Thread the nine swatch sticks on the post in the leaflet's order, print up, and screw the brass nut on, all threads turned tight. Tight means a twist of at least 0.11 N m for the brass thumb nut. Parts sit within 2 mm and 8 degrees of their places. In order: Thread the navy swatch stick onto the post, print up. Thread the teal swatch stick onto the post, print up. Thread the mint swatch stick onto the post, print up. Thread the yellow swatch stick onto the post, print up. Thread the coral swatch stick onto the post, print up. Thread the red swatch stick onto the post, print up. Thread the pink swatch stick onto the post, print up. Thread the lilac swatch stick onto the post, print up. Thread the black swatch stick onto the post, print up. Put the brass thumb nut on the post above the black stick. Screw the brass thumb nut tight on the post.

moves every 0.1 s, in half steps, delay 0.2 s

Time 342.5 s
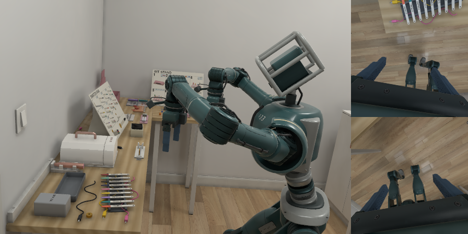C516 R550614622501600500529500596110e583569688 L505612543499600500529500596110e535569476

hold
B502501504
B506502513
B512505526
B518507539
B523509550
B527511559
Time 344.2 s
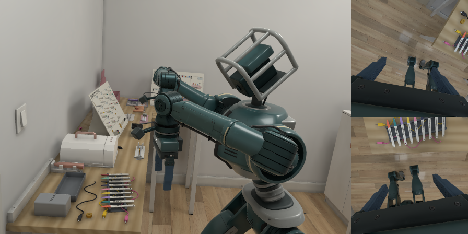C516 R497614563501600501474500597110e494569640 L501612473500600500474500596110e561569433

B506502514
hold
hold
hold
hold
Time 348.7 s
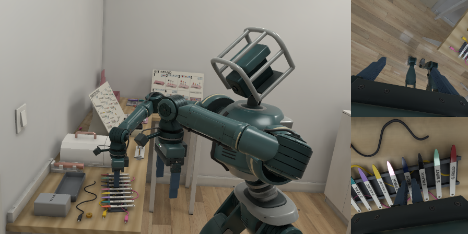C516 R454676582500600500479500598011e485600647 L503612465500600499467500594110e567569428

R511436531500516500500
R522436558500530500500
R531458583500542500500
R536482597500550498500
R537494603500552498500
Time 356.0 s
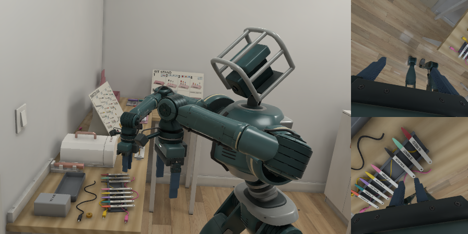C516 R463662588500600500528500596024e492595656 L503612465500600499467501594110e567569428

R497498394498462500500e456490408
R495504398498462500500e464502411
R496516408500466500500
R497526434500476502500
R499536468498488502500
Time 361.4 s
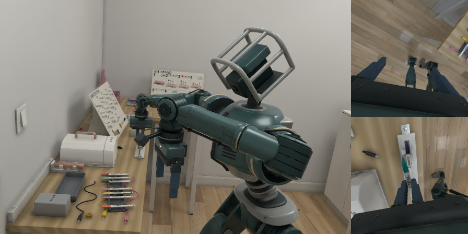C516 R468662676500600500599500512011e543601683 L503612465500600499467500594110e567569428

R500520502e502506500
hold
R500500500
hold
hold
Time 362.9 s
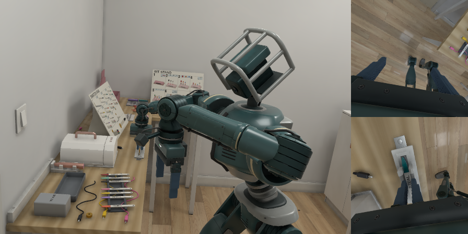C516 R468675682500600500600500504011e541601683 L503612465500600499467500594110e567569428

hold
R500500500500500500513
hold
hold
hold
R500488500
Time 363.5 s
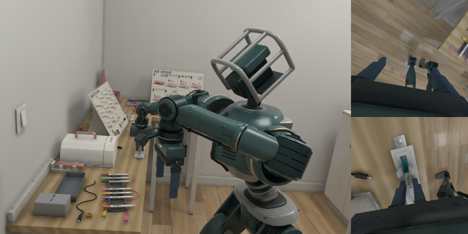C516 R468676682500600500600500504022e541601683 L503612465500600499467500594110e567570428

R500466502
R499446488500494500500
R494434466500482500500e504506500
R487446439500466500500
R483476413500450500500
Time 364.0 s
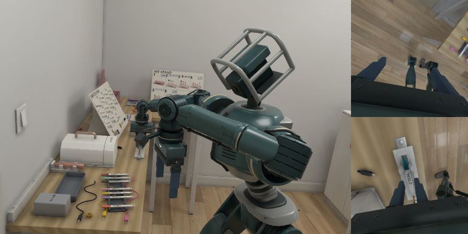C516 R468671682500600500600500505024e542600683 L503612465500600499467500594110e567569428

R479496398502440500500
R479500396500436500500
R479500396500438498500
R479500396500438500500
R479500394500438500500
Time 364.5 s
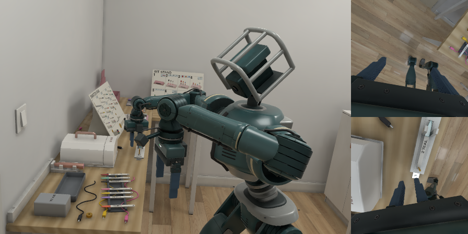C516 R463662658500600500586500551024e535599682 L503612465500600499467500594110e567569428

R481500393500438500500
R481500393498438500500
R479500396498438500500e427490461
R479500396500438500500e425486454 Le500496500
R481500395500440500500e426486446
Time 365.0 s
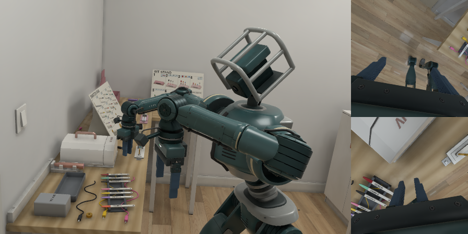C516 R457662629500600500542500591024e516598675 L503612465500600499467501594110e567569428

R481506401500444500500
R483516413500448500500
R487528437500462500500
R493536469498482500500
R499532492
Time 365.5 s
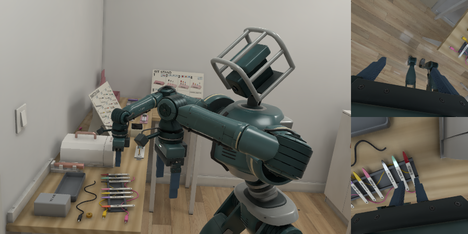C516 R452663604500600500492500600024e496595661 L503612465500600499467500594110e567569428

R500516500
hold
hold
hold
R500516498
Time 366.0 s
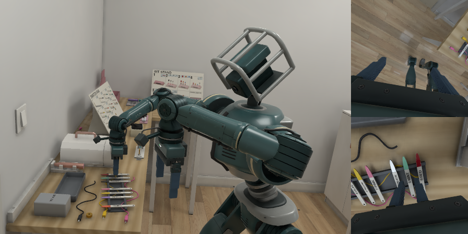C516 R451670598500600500479500598024e493597658 L503612465500600499467500594110e567569428

R502532496
R502532498
R500522500
R500512500
hold
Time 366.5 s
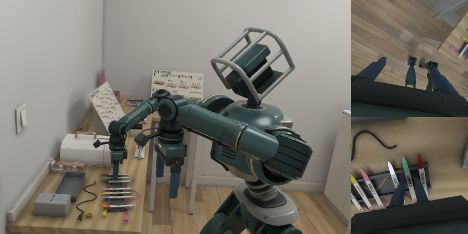C516 R451675598500600500480500598024e492598657 L503612465500600499467500594110e567569428

hold
R500500500500500500476
hold
hold
hold
hold
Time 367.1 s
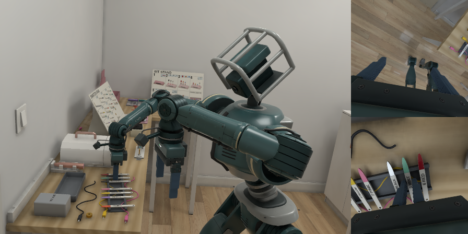C516 R451676598500600500480500598012e492599657 L503612465500600499467500594110e567569428

hold
R500474502
R503446506500502500500
R510424519500512500500
R518416538500524500500
R531434565500540500500
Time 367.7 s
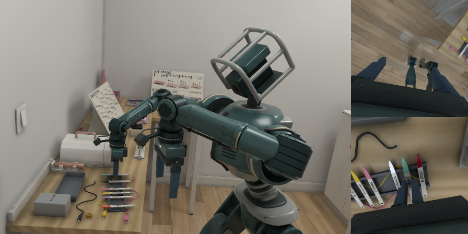C516 R451670598500600499480501598011e493597658 L503612465500600499467500594110e567569428

R541462586500552498500
R543486598500560498500
R543502604502562498500
R539510604502562500500
R533510605500564500500
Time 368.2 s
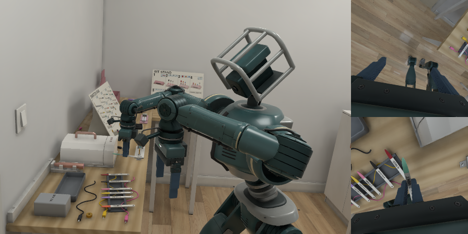C516 R460656617500600499520501598011e511596672 L503612465500600499467500594110e567569428

R526510608500564500500e587518527
R518510609500562500500e575520520
R512508609500562500500
R506508610502562498500
R498510611502562498500
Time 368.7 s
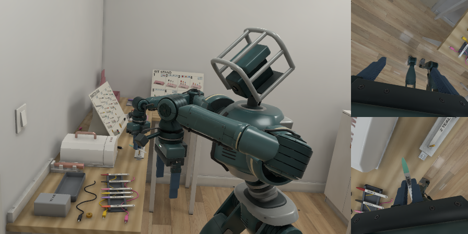C516 R469658646499600499573501569011e535600682 L504612465500600499467500594110e567569428

R494510609500562500500e520506502
R495512601500556502500e512510501
R495516583502546502500
R495528551502528500500
R498534520500510500500
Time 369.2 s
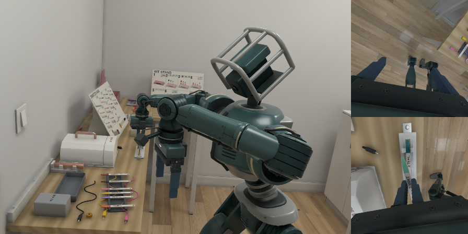C516 R469661673500600499598500522011e544602683 L503612465500600499467500594110e567569428

R498522504500502500500
hold
hold
hold
R500502498
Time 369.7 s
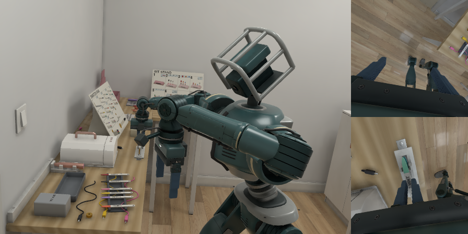C516 R468667683500600500600500504011e543602683 L503612465500600499467500594110e567569428

R500506498
R500508498
R500512500
R500524500
R500534500
R500530500
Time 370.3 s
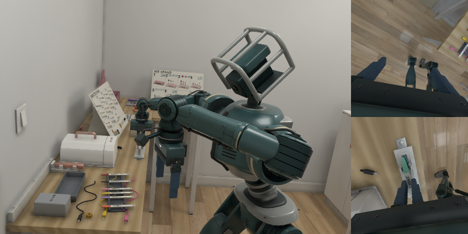C516 R468668683500600499600500504011e543602683 L503612465500600499467500594110e567569428

R500522500
R500510500
hold
R500502500
hold
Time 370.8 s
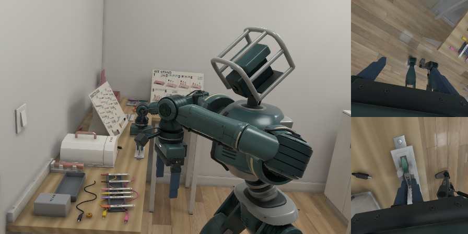C516 R468675683500600500600500504011e541601683 L503612465500600499467500594110e567569428

hold
hold
R500502500500500500513
hold
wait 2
R500488500
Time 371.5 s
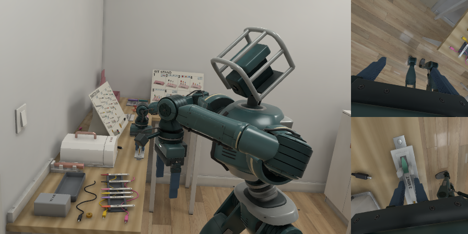C516 R468675683500600500600500504024e541601683 L503612465500600499467500594110e567569428

R500466500
R499448488500496500500e510506501
R496436466500486500500e510506501
R496448440500474500500e500502500
R495476416500464500500e484498498
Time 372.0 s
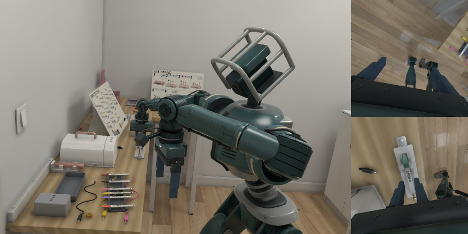C516 R468667681500600500600500507024e543602683 L504612465500600499467500594110e567569428

R491496400500458500500
R491500396500456500500
R493500396500456498500
R491500398500456498500
R491502396498456500500
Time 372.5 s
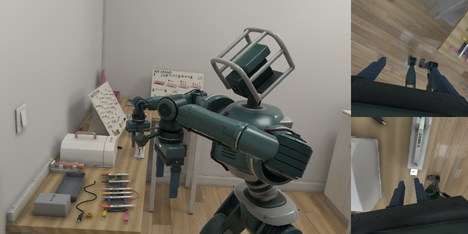C516 R466662656500600500591500542024e538601682 L503612465500600499467500594110e567569428

R491500396498456500500
R491500396500456500500
R493500396500456500500
R493500396498456500500
R491500396498458500500e427486456
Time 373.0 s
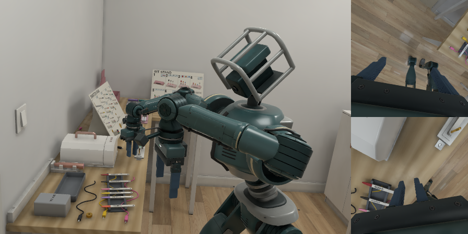C516 R464662630500600500568500573024e521598678 L503612465500600499467501594110e567569428

R491500396500458500500e426484448
R491500396500456500500e425486442
R491498398500456500500e428488433
R493498398498456500500
R493500396498456500500
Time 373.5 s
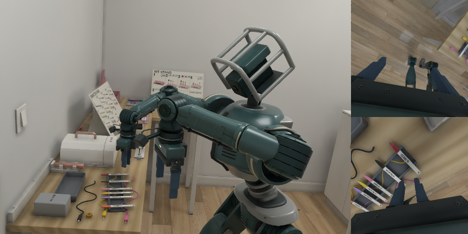C516 R461662599500600500528500596024e500595665 L503612465500600499467500594110e567569428

R493500396500456500500
R494506402500460500500
R495516414498464500500
R496526440498474500500
R497534472500488502500e487508469
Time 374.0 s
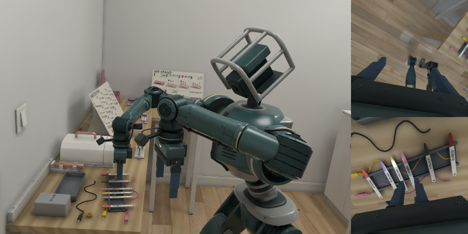C516 R458663571500600500488500599024e483593643 L503612465500600499467500594110e567569428

R499530492
R500514500
R500504500498500500500
R500500500
hold
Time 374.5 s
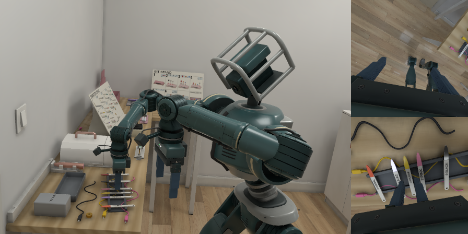C516 R458669565500600500480500598024e479595635 L503612465500600499467500594110e567569428

R500508500
R498526502
R498534502
R500530502
R500518500
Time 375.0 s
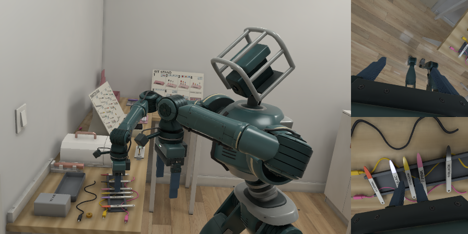C516 R458673566500600500479500598024e479597635 L503612465500600499467500594110e567569428

hold
hold
R500500500500500500476
hold
hold
hold
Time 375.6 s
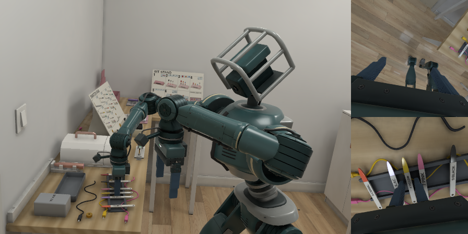C516 R458676566500600500479500598023e479599635 L503612465500600499467500594110e567569428

hold
hold
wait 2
R500478502
R503454506500502500500
R509438527500512500500
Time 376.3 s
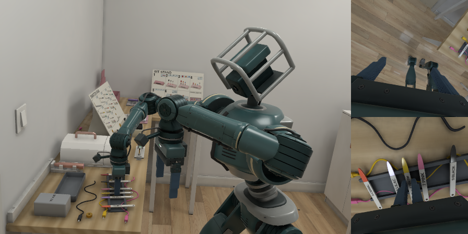C516 R458676566500600500479500598011e479599635 L503612465500600499467500594110e567569428

R514436553500522500500
R520456576500532498500
R524482592500540498500
R525496600502544500500
R525500600502542500500
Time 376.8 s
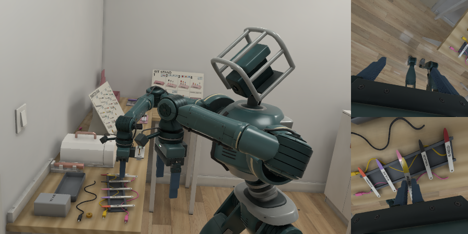C516 R461662579500600499499501600011e485593647 L503612465500600499467500594110e567569428

R525500602500542500500
R523500602500544500500
R519500601502544498500
R517500601502544498500
R513500603500544500500
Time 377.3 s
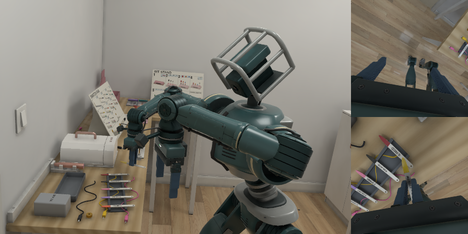C516 R469661607499600499540501592011e506596669 L503612465500600499467500594110e567569428

R509500604500544500500
R507500604500544500500e577514526
R503500602502544500500e570518519
R499498603502544500500e562518515
R495498603500542500500
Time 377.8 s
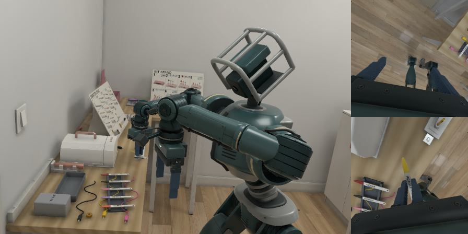C516 R472661635500600499574501567011e529599680 L503612465500600499467500594110e567569428

R493500603500542500500
R489500602502542500500
R489500602502544500500
R489500600500542500500e512506501
R489506590500538500500e502508500
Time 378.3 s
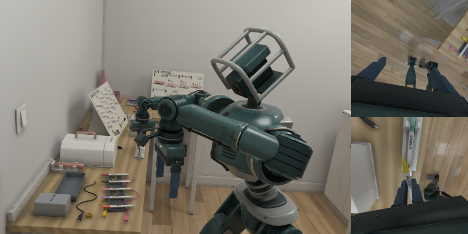C516 R470661663500600500595500531011e542602683 L503612465500600499467500594110e567569428

R492514575500532500500
R495524545502518500500
R498530516
R498520502
hold
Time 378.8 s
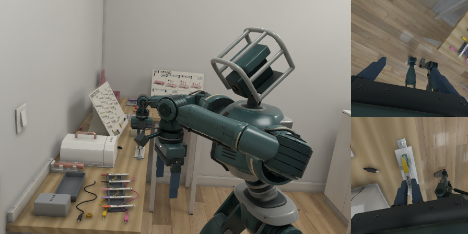C516 R468665683500600500600500504011e543602683 L503612465500600499467500594110e567569428

R500500498
hold
R500500500500502500500
R500502500
R500504498
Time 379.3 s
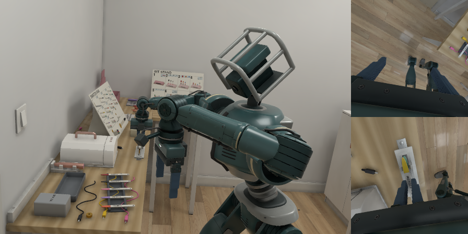C516 R468667683500600500600500504011e543602683 L503612465500600499467500594110e567569428

R500508498
R500512500
R500522502
R500532500
R500526500
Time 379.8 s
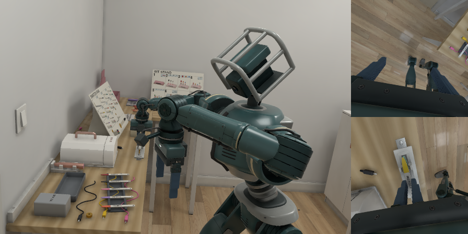C516 R468669682500600500600500503011e543602683 L504612465500600499467500594110e567569428

R500518500
hold
R500502500
hold
hold
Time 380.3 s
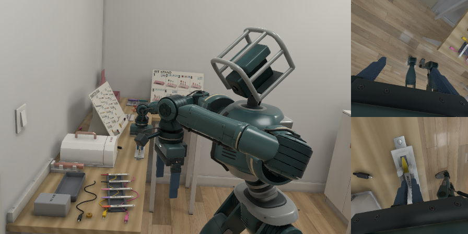C516 R468674682500600500600500504011e541601683 L503612465500600499467500594110e567569428

R500500500500500500513
hold
hold
hold
R500488500
R500464500
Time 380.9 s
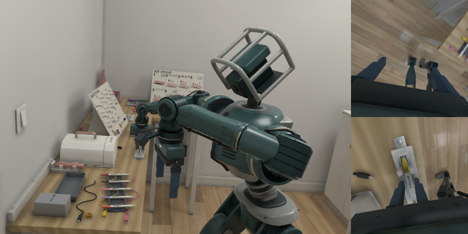C516 R469674682500600500600500504024e542601683 L503612465500600499467500594110e567569428

R500446482500494500500e512508501
R499444452500484500500
R498458424500474500500
R498482404500466500500
R496498392500462500500
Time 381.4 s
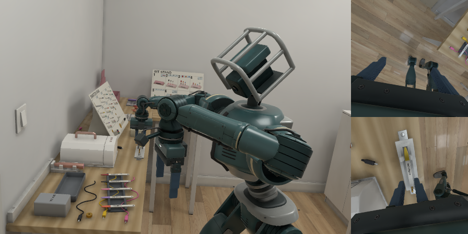C516 R468663675500600500599500512024e543602683 L503612465500600499467500594110e567569428

R496500388500460498500
R496500390498460498500
R496500390498460500500
R496500388500460500500
R498500390500462500500
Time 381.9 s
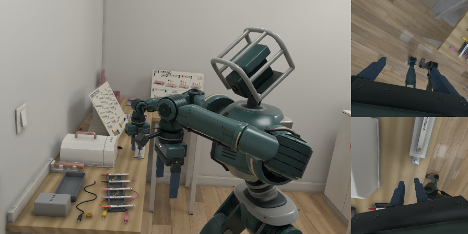C516 R467662646500600500588500547024e534600682 L503612465500600499467500594110e567569428

R498500390498462500500
R496500390498460500500
R496500388500460500500e416482453 Le500500500
R496500388500462500500e416478445
R496498390498462500500e421480438
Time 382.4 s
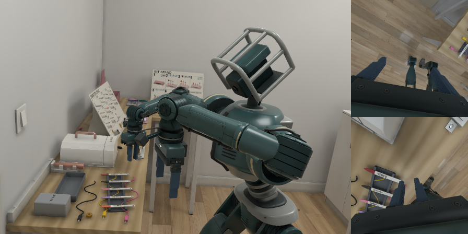C516 R466662615500600500564500577024e515597675 L503612465500600499467501594110e567569428

R498500390498460500500
R498498390500460500500
R498500388500460500500
R498500390498462500500
R498500390498462500500
